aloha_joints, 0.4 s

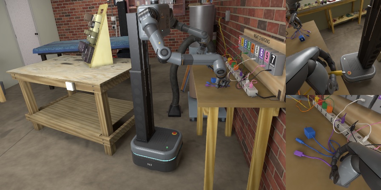R joints 25 25 -24 72 68 -68 -34, 553 -149 884, -30 16 -94, 60 80 -6, 0, tips 18 45 108, 25 57 109, 6 45 64, -14 43 56. L joints -15 70 -11 110 100 -79 -61, 290 368 947, -41 4 -91, -19 97 13, 0, tips 16 -33 107, 25 -54 109, 6 -45 64, -14 -42 56. Torso joints 837. Base. Camera 655 -1567 1438, -40 83 -39, 91 41 -8
[-0.268, 1.225, -0.183, 1.917, 1.745, -1.373, -1.057, 0.00, 0.016, -0.033, 0.107, 0.025, -0.054, 0.109, 0.006, -0.045, 0.064, -0.014, -0.042, 0.056, 0.428, 0.441, -0.424, 1.259, 1.181, -1.188, -0.598, 0.00, 0.018, 0.045, 0.108, 0.025, 0.057, 0.109, 0.006, 0.045, 0.064, -0.014, 0.043, 0.056, 0.837, 0.000, 0.000, 0.000]

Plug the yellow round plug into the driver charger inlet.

[-0.201, 1.243, -0.170, 1.858, 1.751, -1.343, -0.642, 0.00, 0.018, -0.038, 0.105, 0.025, -0.049, 0.107, 0.006, -0.045, 0.064, -0.013, -0.043, 0.056, 0.427, 0.442, -0.424, 1.262, 1.180, -1.188, -0.598, 0.00, 0.021, 0.061, 0.097, 0.024, 0.042, 0.099, 0.006, 0.045, 0.064, -0.013, 0.042, 0.057, 0.837, 0.000, 0.000, -0.001]
